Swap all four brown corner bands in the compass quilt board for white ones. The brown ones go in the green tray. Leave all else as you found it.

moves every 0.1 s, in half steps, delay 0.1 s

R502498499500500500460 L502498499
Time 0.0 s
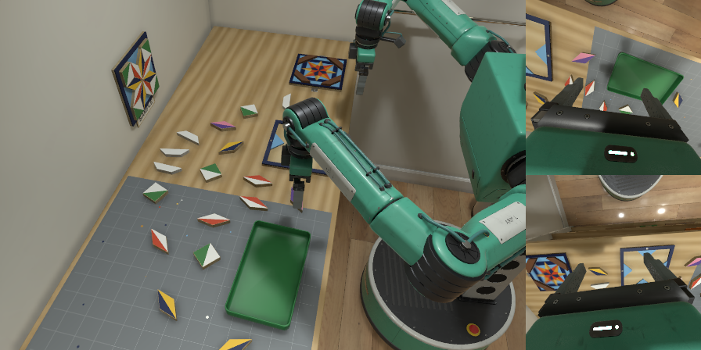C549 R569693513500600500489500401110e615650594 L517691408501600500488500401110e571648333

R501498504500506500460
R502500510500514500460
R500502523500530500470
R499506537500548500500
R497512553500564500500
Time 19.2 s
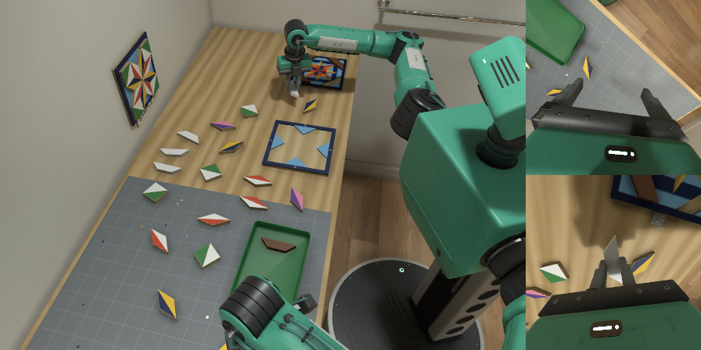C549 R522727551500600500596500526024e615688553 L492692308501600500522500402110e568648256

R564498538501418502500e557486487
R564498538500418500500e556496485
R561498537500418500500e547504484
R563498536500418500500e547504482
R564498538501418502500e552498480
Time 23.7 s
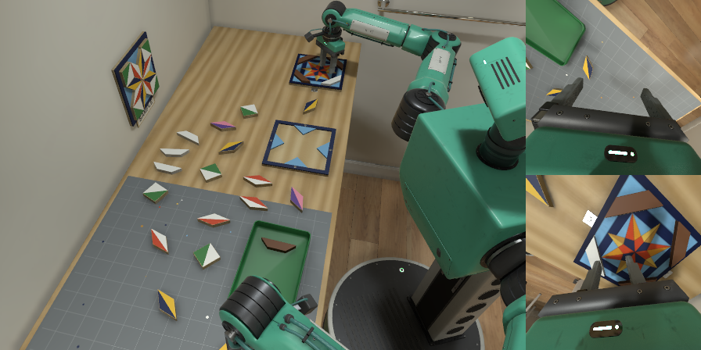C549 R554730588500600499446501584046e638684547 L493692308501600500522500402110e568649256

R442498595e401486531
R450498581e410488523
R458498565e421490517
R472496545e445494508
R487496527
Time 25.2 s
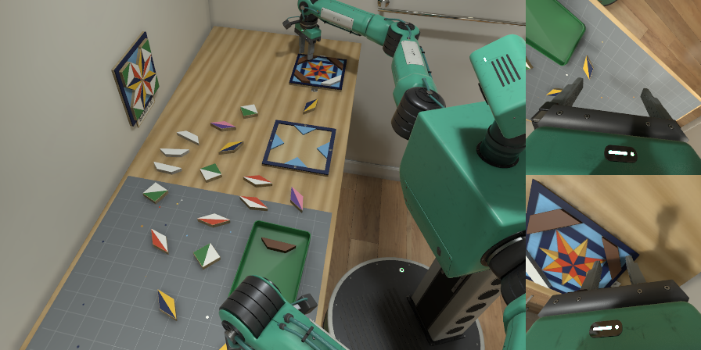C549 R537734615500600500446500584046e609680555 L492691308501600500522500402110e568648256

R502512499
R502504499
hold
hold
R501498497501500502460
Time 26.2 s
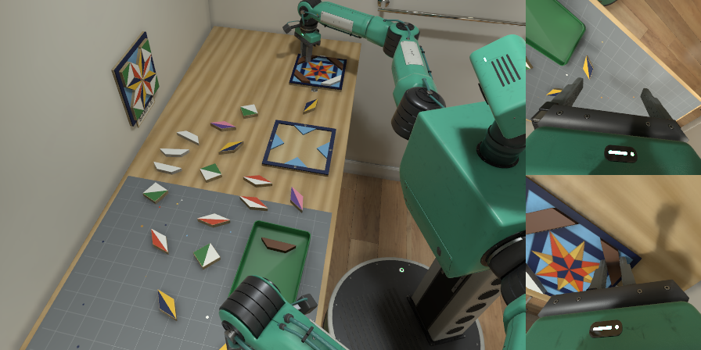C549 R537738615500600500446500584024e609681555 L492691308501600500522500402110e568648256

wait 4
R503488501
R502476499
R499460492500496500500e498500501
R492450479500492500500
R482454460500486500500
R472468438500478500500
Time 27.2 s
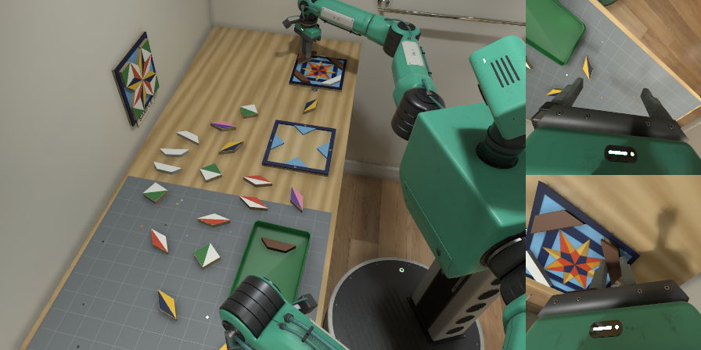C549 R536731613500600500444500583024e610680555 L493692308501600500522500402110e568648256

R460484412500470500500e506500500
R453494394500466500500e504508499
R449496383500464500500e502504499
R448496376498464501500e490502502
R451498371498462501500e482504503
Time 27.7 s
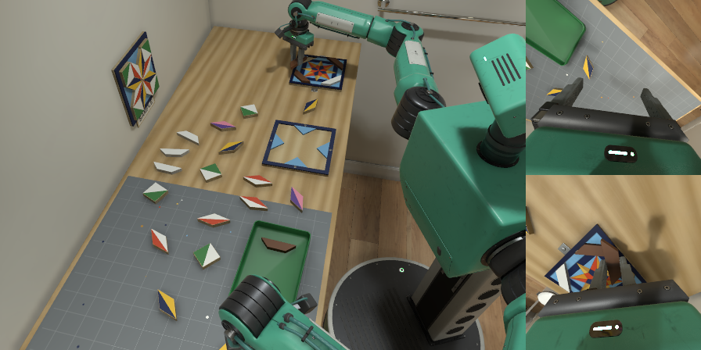C549 R525727590500600501424500565024e612680554 L492691308501600500522500402110e568648256

R451496371498462501500e475498503
R455498370498464501500e467496504
R456496369498464501500e461494504
R460496368500462500500e456496504
R465498368500462500500
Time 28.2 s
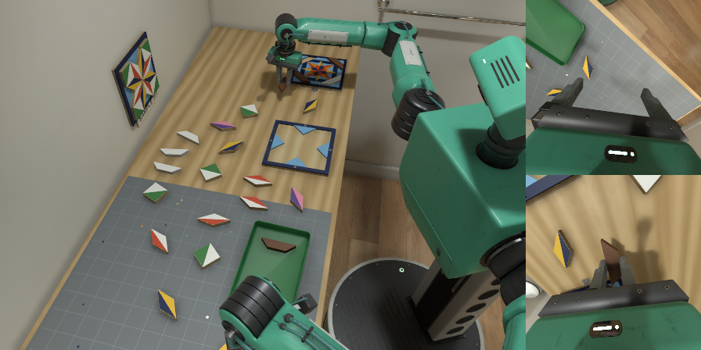C549 R512727555500600500406500535024e606680555 L492691308501600500522500402110e568648256

R466498367498464501500
R470498366498464501500
R472496365498464501500
R474496364498464501500
R478498365500462500500
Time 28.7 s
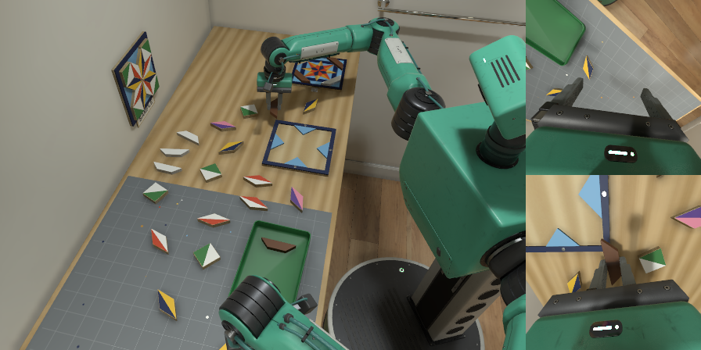C549 R503727520500600500400500502024e590677555 L492691308501600500522500402110e568648256

R481496366500462500500
R482496363498464501500
R487496364498464501500
R490498362500464500500
R493498364500464500500e384484448 Le498504501
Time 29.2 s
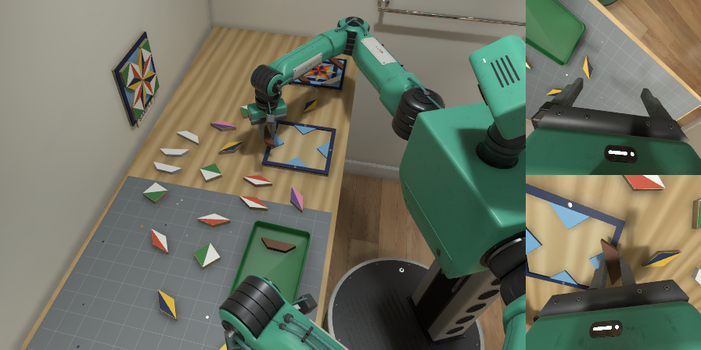C549 R498727484500600500405500468024e564674550 L492691308501600500522500402110e568648256

R495498365498464501500e387480440
R497494364499464503500e387482430
R501498363500462500500e384488416
R502498364500462500500e389490405
R504498366498464501500e399490399
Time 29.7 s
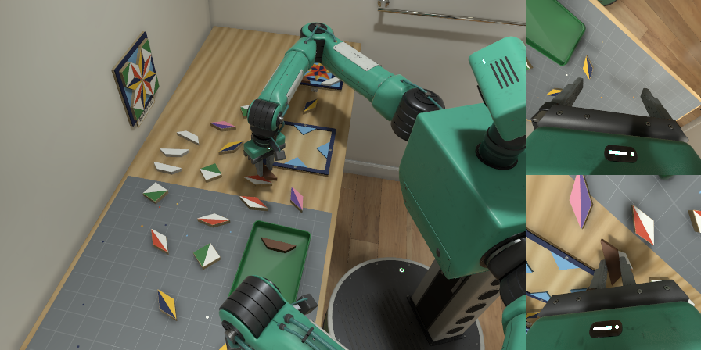C549 R497727447500600501422500438024e534670533 L493691308501600500522500402110e568648256

R508498364498464501500e407488390
R512498363498464501500
R513498365498464501500
R514502368500464500500
R517506376500464500500
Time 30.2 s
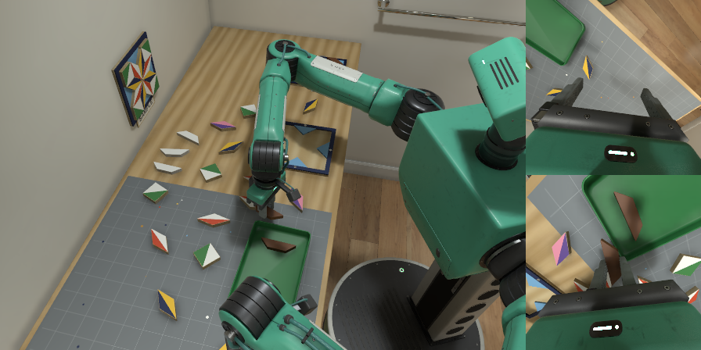C549 R499727411500600500447500415024e509668504 L493691308501600500522500402110e568648256

R517508393498466501500e461498393
R515508415498472501500e474498416
R508504443498480501500e484506442
R506502466498488501500
hold
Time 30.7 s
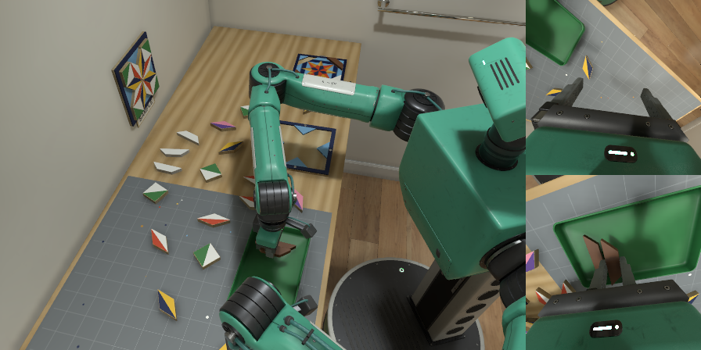C549 R502729385500600500472500404024e500668478 L493692308501600500522500402110e568648256

R502498499
R501498502500500500500
hold
R503500501
R504508500
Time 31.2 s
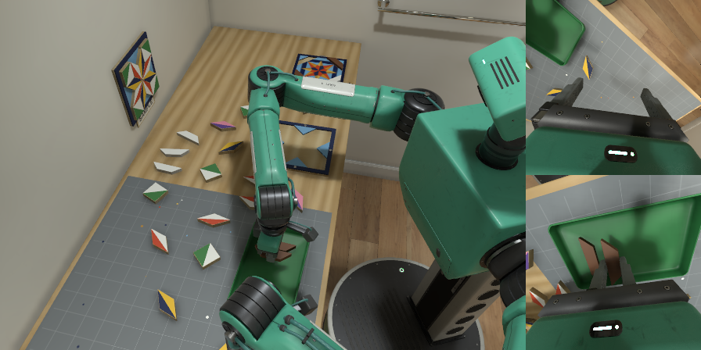C549 R502729383500600500474500403024e499668476 L493692308501600500522500402110e568648256

R504520499
R503530497
R503536497
R504534499
R503528501
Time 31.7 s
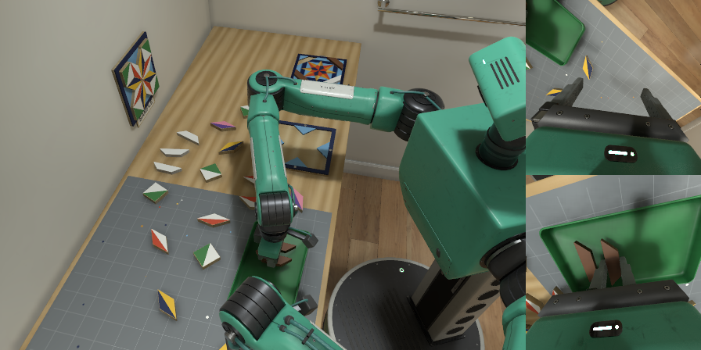C549 R503735382500600500474500403024e499672475 L493692308501600500522500402110e568648256

R503518501
R501508502
hold
hold
hold
R503504501500500500522
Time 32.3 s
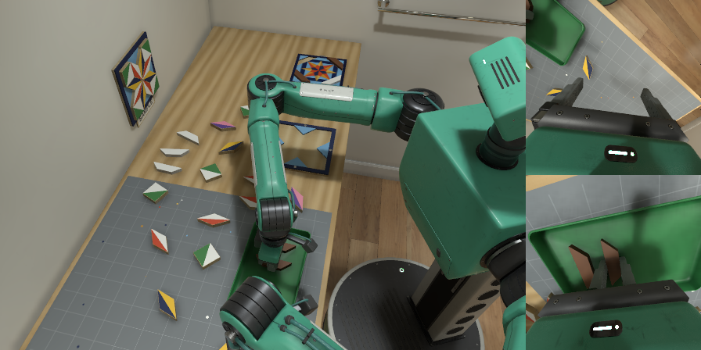C549 R503740382500600500474500403024e499674475 L493691308501600500522500402110e568648256

hold
hold
hold
R501496502
hold
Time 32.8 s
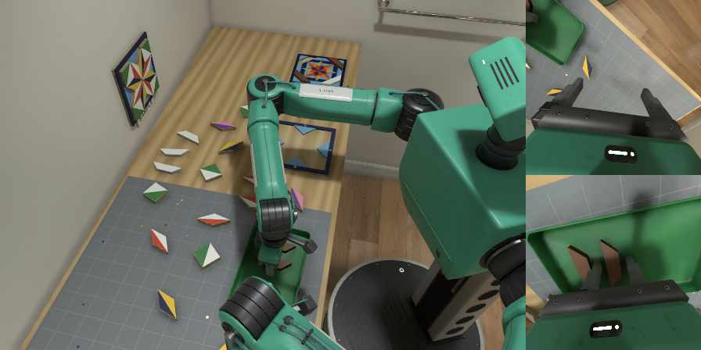C549 R503740382500600500474500403046e499674475 L493692308501600500522500402110e568648256

hold
hold
R503498501
hold
hold
R503500503
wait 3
R501486502
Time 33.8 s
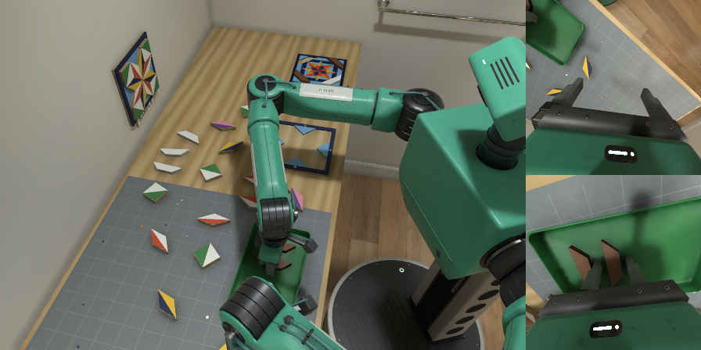C549 R503740382500600500474500403046e499674475 L493692308501600500522500402110e568648256

R501474502
R497456508
R489444517500498500500
R477450535500496500500
R462466553
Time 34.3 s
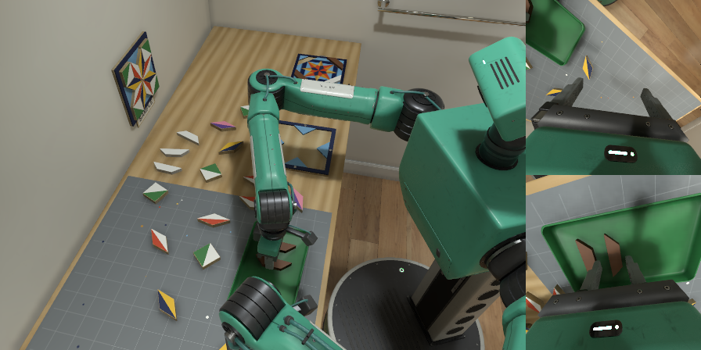C549 R502732383500600500475500403046e499670477 L493692308501600500522500402110e568648256

R444484573500496500500e519492568
R431494588500494500500e525498576
R424498598500494500500e529502577
R423500602500494500500e531502570
R423498602500494500500e531504565
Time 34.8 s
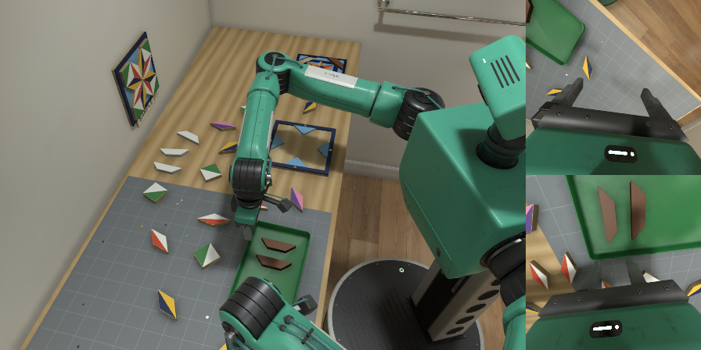C549 R486728403500600500479500402046e505668495 L493692308501600500522500402110e568648256

R423496600501494502500
R421498601501494502500
R423500600500494500500
R423498600500494500500
R423498600501494502500
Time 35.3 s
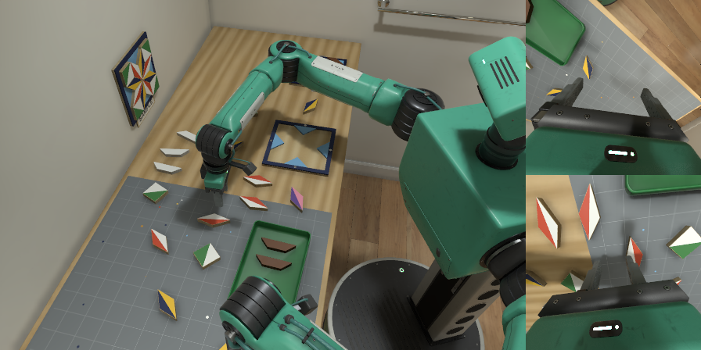C549 R465728430500600499485499401046e513670511 L493691308501600500522500402110e568648256

R423498600501494502500
R421498601503494501500e508498510
R423500600503494501500e500500500
R422502598501494502500e495502493
R424506598500494500500
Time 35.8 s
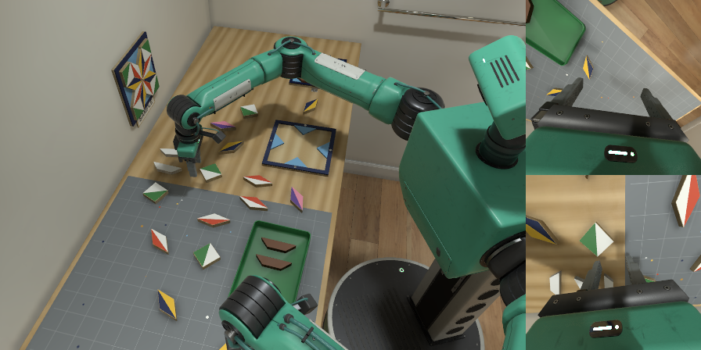C549 R443728457500600500490500400046e517670516 L492691308501600500522500402110e568648256

R426506592500494500500
R437508577501496502500
R451508562501496502500
R466506541
R481502524501498502500
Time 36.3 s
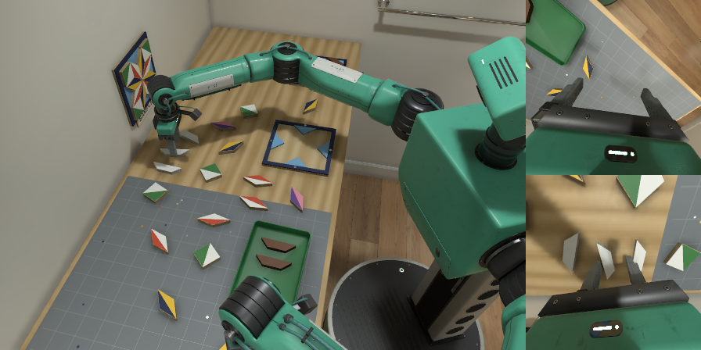C549 R425731480501600499495499400046e514672511 L492691308501600500522500402110e568648256

R493500509
hold
hold
hold
hold
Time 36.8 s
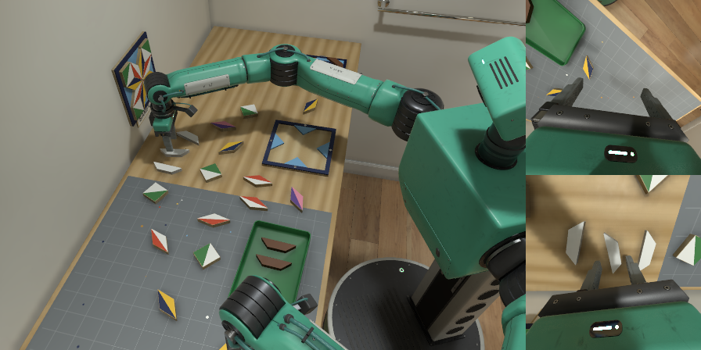C549 R422731484500600500496500400046e513673510 L493691308501600500522500402110e568648256

hold
R500496496
hold
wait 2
R504506500
R506516500
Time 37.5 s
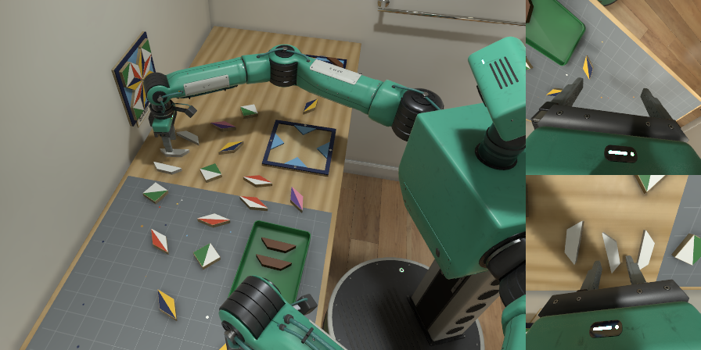C549 R422731483500600500496500400046e512673509 L492691308501600500522500402110e568648256

R506526500
R506530498
R506528498
R504522499
R503514501
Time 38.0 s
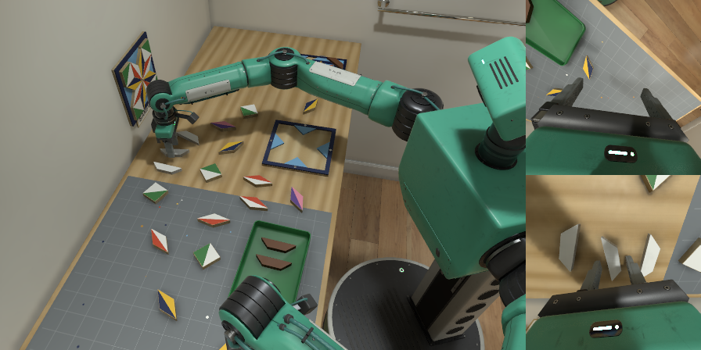C549 R422738483500600500496500400046e513676510 L492691308501600500522500402110e568648256

R502506499
hold
hold
hold
R502496499500500500460
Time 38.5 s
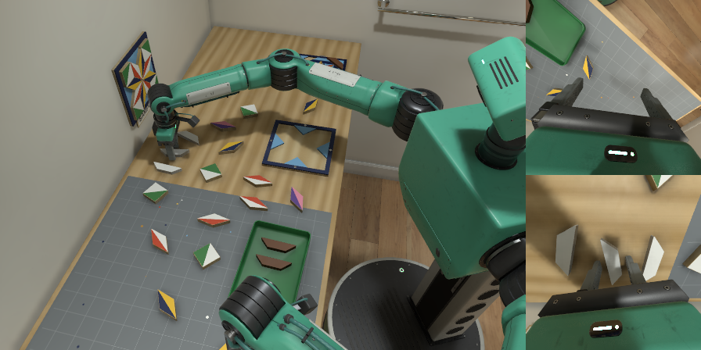C549 R422741483500600500496500400046e513677510 L493691308501600500522500402110e568648256

R502498499500500500460
R504498499501500502466
hold
hold
hold
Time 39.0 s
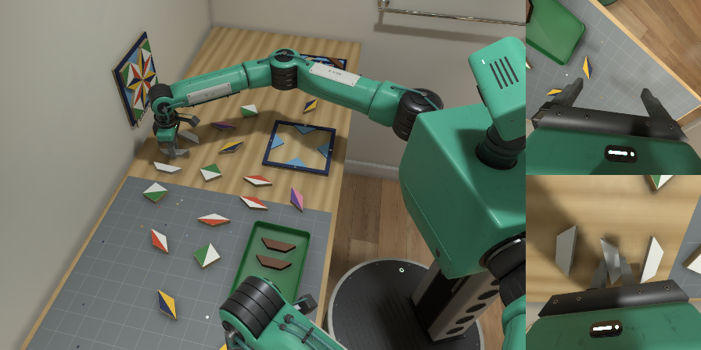C549 R423741483500600500496500400024e513677510 L493691308501600500522500402110e568648256

R502486499
R503472501500500500500
R509450507500504500500
R519436516500510500500
R533444535500522500500
R547462551499534498500
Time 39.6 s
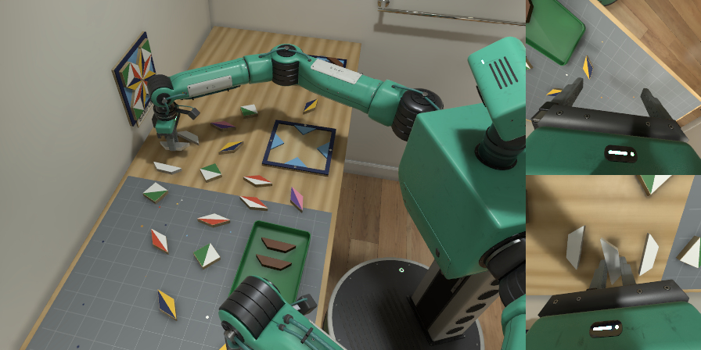C549 R424732485499600500493500400024e515673512 L492692308501600500522500402110e568648256

R566480573499544498500e558488568
R580492587500552500500
R589498599500554500500
R592500602499554498500
R592500602499556498500
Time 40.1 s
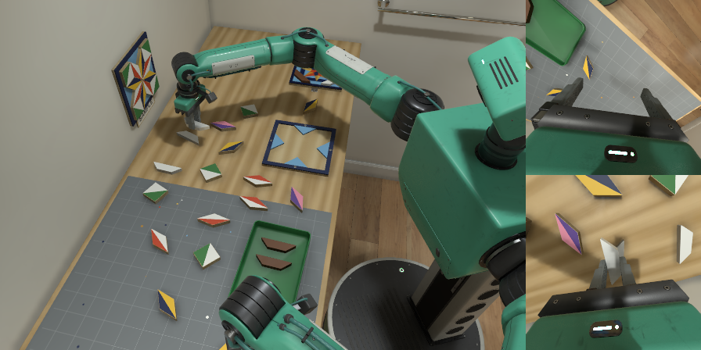C549 R441727505499600500453500412024e532671532 L493691308501600500522500402110e568648256

R592498600499556498500
R592498602500554500500
R594498601500554500500
R594498601500554500500
R592498602499554498500
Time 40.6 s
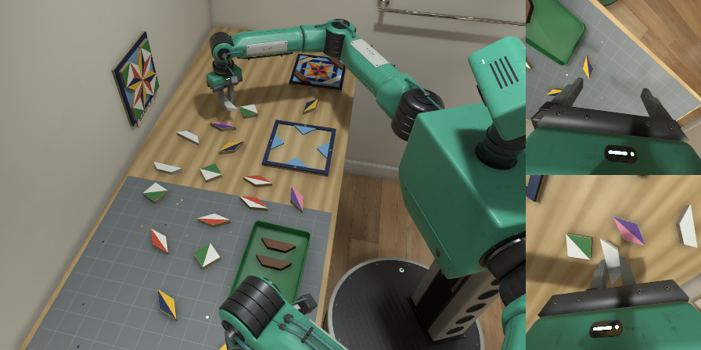C549 R466727532499600500416499446024e559674548 L493691308501600500522500402110e568648256

R592498602499556498500
R592498600500554500500
R592498602502554499500e582510514
R592498602502554499500e576514509
R592498600499554498500e572512504
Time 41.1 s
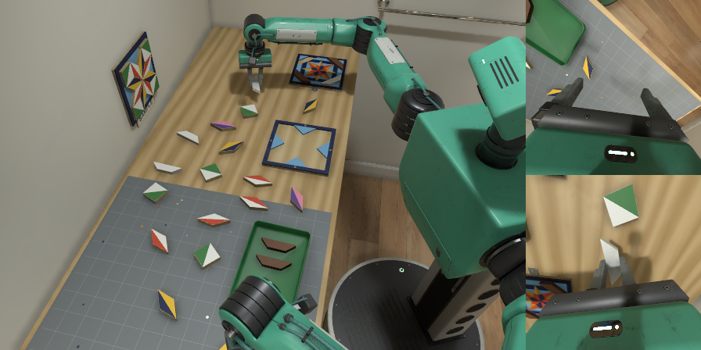C549 R490727560500600500400500494024e584676555 L493691308501600500522500402110e568649256

R592498602500554500500e565510503
R592500600500556500500e560508501
R592500600500556500500e553506499
R592498602502554499500e544506498
R592500600502554499500e537508497
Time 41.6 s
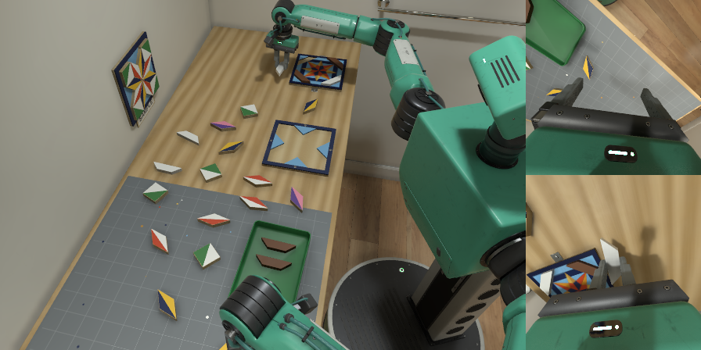C549 R514727588499600499410500544024e602679555 L493692308501600500522500402110e568649256

R584504592500554500500
R576508580499550498500
R560514563501540497500
R543516546502530499500
R524516525502518499500
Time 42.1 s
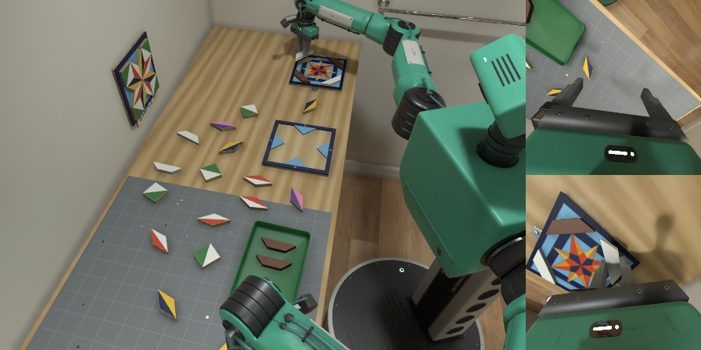C549 R535729611500600499439501579024e609680555 L493691308501600500522500402110e568648256

R511512511
R503508501501502502500
R502504499
R501500497500500500500e499508498
R501498497
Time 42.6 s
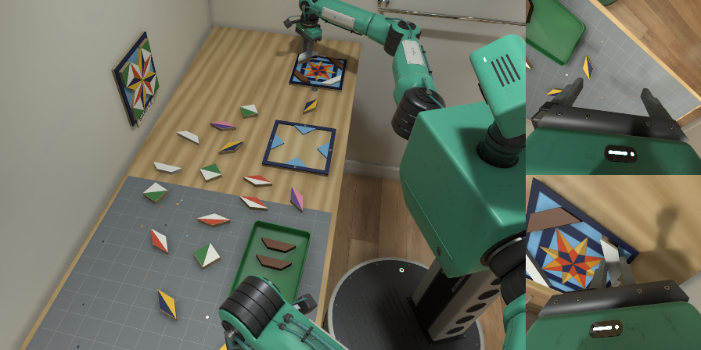C549 R538733615500600500447500584024e610680555 L492691308501600500522500402110e568648256

hold
hold
R502502499
R500508500
R500510500
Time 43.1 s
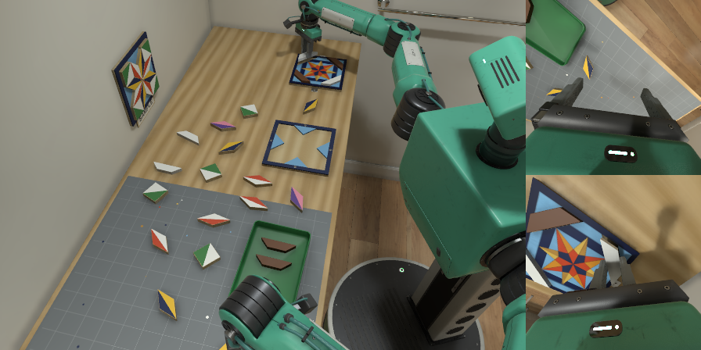C549 R538734615500600500446500584024e610681555 L493691308501600500522500402110e568648256

R501510497
R501508497
R502506499
R502504499
R502504499
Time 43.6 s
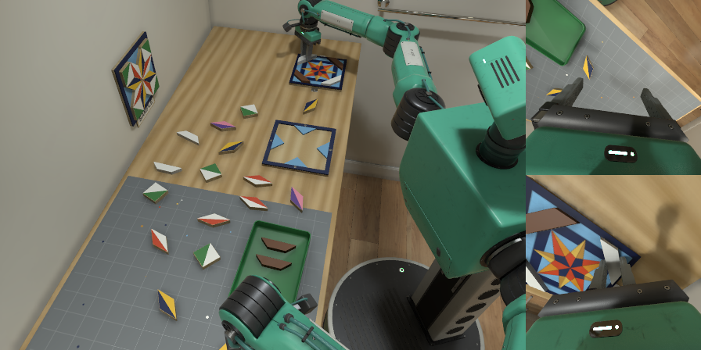C549 R537737615500600500446500584024e609681555 L493691308501600500522500402110e568649256

hold
hold
R501498497
hold
R502498499501500502522
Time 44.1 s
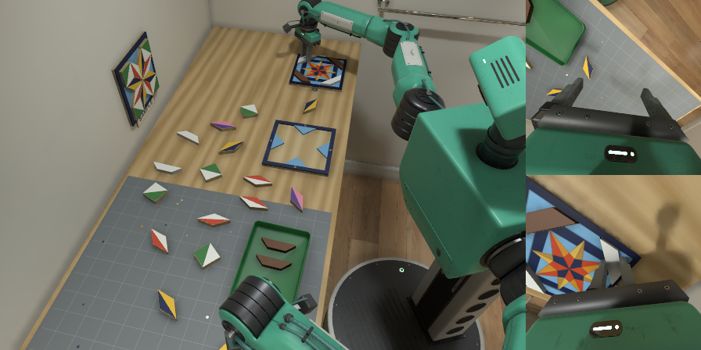C549 R537738615500600500446500584024e609681555 L492691308501600500522500402110e568649256

R502498499
R502498499500500500500
hold
hold
hold
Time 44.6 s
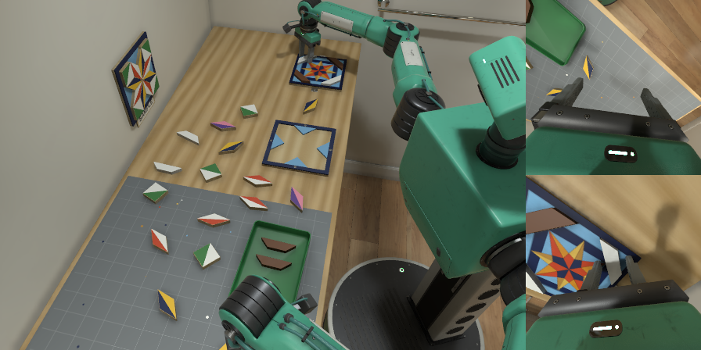C549 R537738615500600500446500584046e609681555 L492691308501600500522500402110e568649256

R504490499
R504482499
R506472498500508500500
R511464496500518500500
R523468493500534500500e516506498
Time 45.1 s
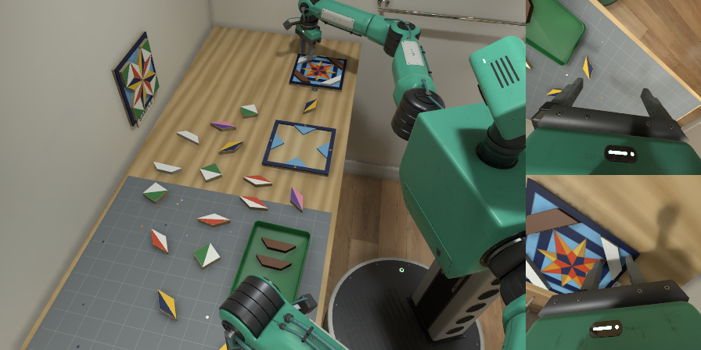C549 R538734615500600500450500586046e610680555 L492691308501600500522500402110e568649256

R537478490500552500500
R550488490500570500500
R559494486500580500500e555508487
R565498484500586500500e555512487
R566500483499586498500e557514482
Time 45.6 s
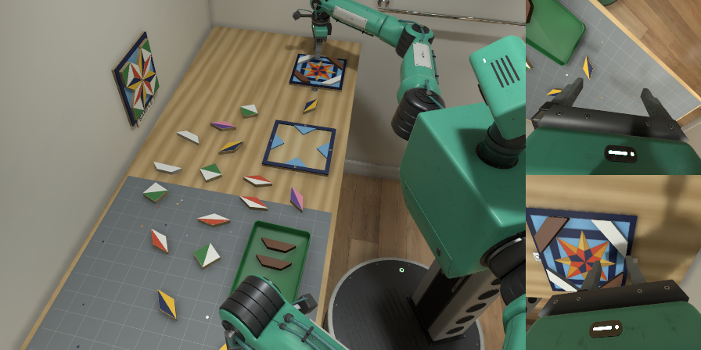C549 R549730612500600500505500600046e620682553 L493691308501600500522500402110e568648256

R566498483499586498500e557512480
R563498485498584501500e554512479
R555498487498578501500e543506484
R545498489499566498500e533508485
R529498491499548498500
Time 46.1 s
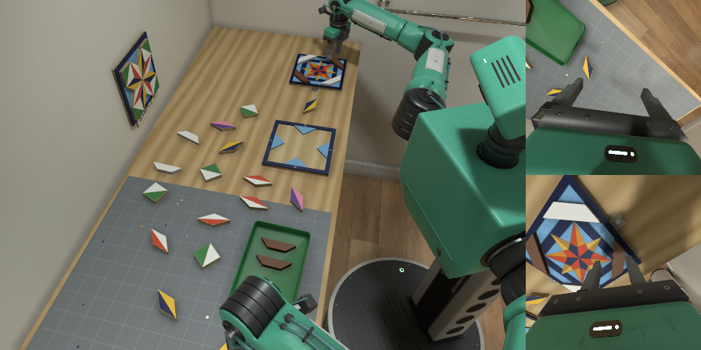C549 R565730609500600500572500569046e635685548 L493691308501600500522500402110e568648256

R517498494500530500500
R510498498500514500500
hold
hold
hold
R501504497
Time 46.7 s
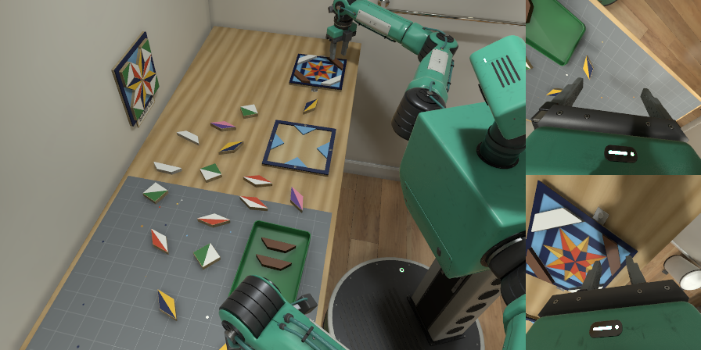C549 R568730608500600500584500554046e638685546 L492691308501600500522500402110e568648256

R503512497
R504520499
R502524499
R500522500
R501518497
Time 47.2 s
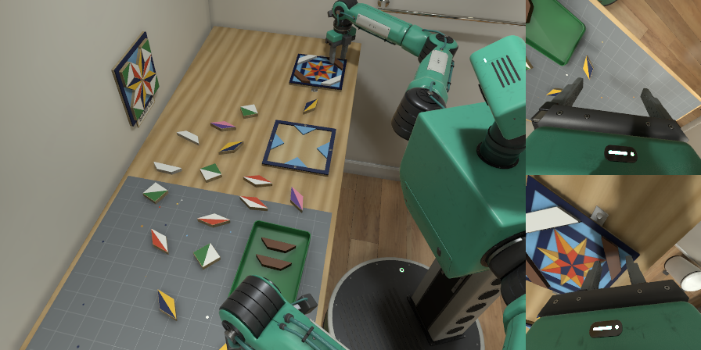C549 R568735608500600500584500554046e638686546 L493691308501600500522500402110e568648256

R501512497
R502504499
R502500499
hold
R504498499500500500460
R504498499500500500460
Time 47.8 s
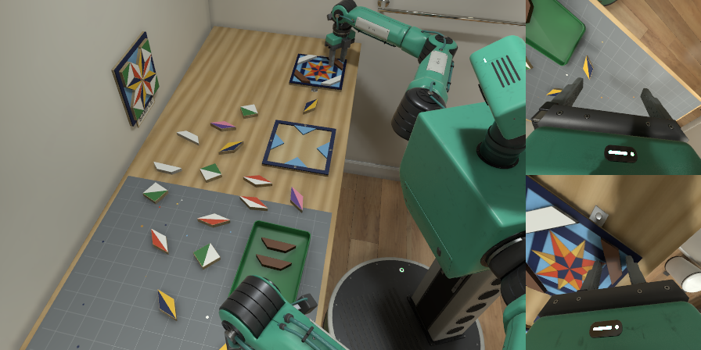C549 R568738608500600500584500554046e638687546 L493691308501600500522500402110e568648256

R502498499500500500462
hold
hold
hold
R502488499e501506497
R501476497
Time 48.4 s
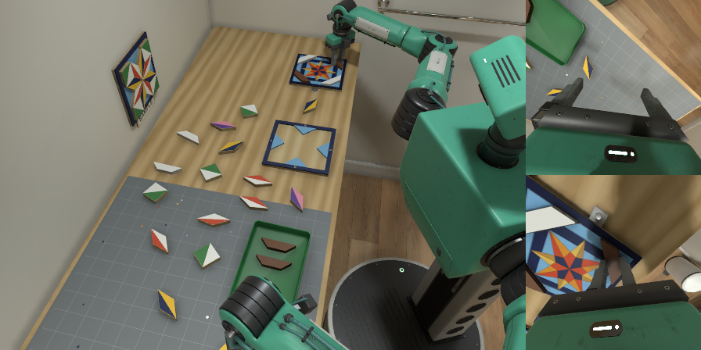C549 R568738608500600500584500554024e638687546 L493691308501600500522500402110e568648256

R496460491
R489450483500498500500
R472456466500496500500
R454470447500492500500e491500504
R438482427500490500500e486492508
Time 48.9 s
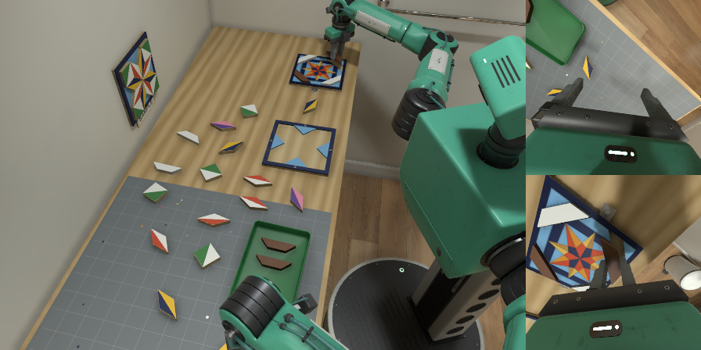C549 R565728604500600500583500555024e638685546 L493691308501600500522500402110e568648256

R425492411500490500500e488476507
R420496396500490500500
R417496390499488503500
R420498387498488501500e459502516
R422498384498490501500e449504517
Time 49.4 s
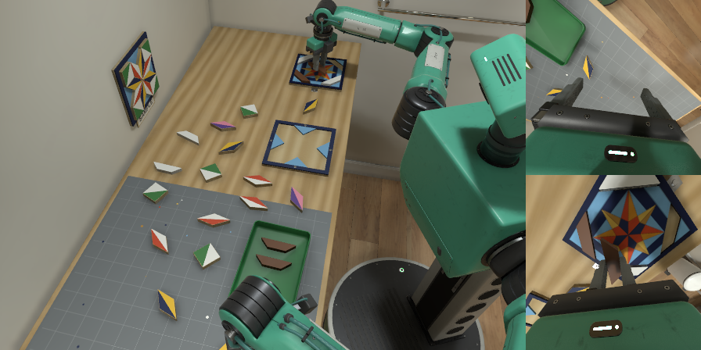C549 R545727580500600501578500563024e633681548 L492692308501600500522500402110e568648256

R425498383500490500500e443502518
R429496382500488500500
R433496380498488501500
R436496377498490501500e425496516
R440496375501490502500
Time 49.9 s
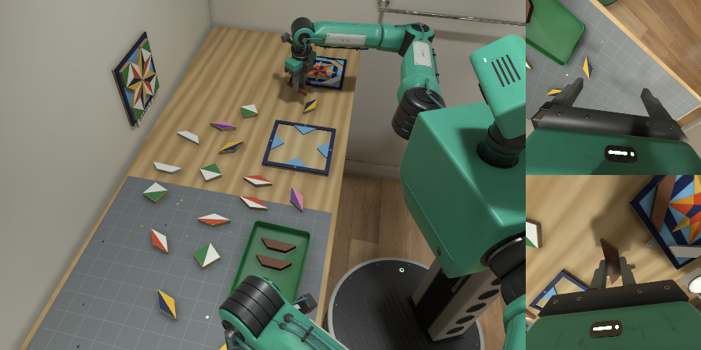C549 R525727549500600500571500571024e618680553 L492691308501600500522500402110e568648256

R441496375501488502500
R447496373498488501500
R451498371498488501500
R455498370500490500500
R458496368500490500500
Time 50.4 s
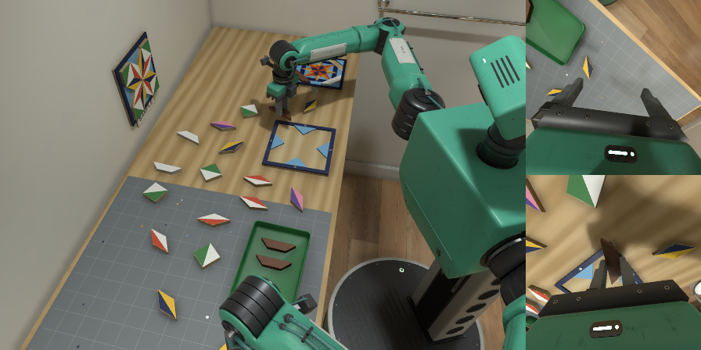C549 R509727515500600500563500578024e594677555 L492691308501600500522500402110e568648256

R464496366498488501500
R466496367498488501500
R471496363500488500500
R473496363500490500500e372486446
R478498363499490503500e376482438
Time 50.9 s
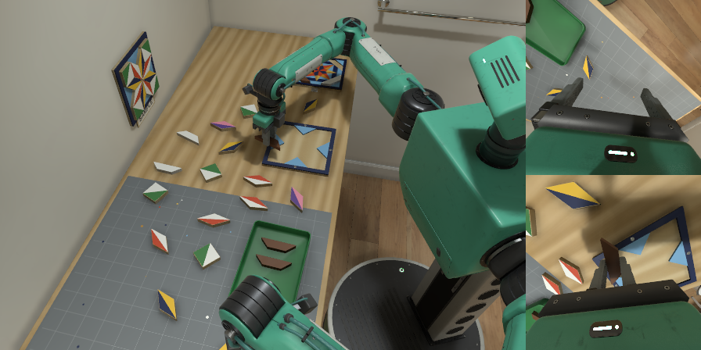C549 R499727479500600500554499584024e561674549 L493691308501600500522500402110e568648256

R482496363499488503500e378484427
R488496363500488500500e380486415
R490498362500490500500e384490405
R494498361498490501500e395490399
R496498360498488501500e404492393
